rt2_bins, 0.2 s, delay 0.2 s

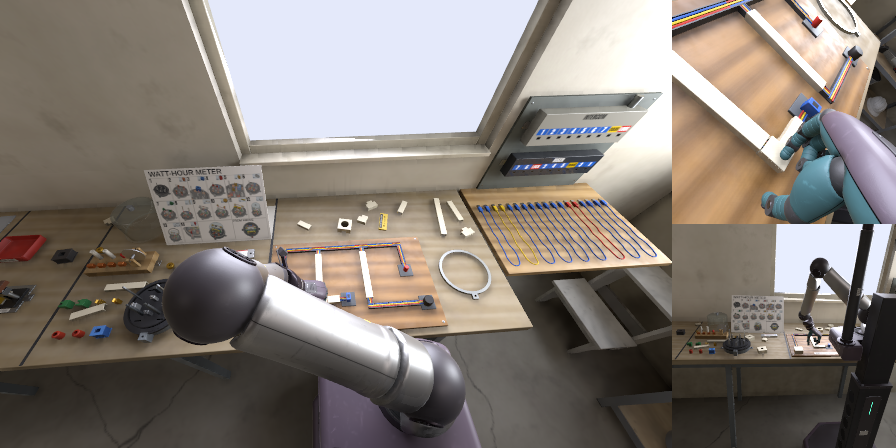R 338 202 894, -1 12 -99, 14 -98 -12, 25, tips 15 17 124, 15 71 123, 7 44 74, -10 40 66, -21 39 60. Base. Head -4 51. Camera 14 148 1673, 63 -4 -77, -7 -100 0

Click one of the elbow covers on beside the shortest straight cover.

0 129 129 144 128 129 131 164 128 128 128 129 131 128 128 128 128 128 128 128 128 128 128 128 128 128 128 128
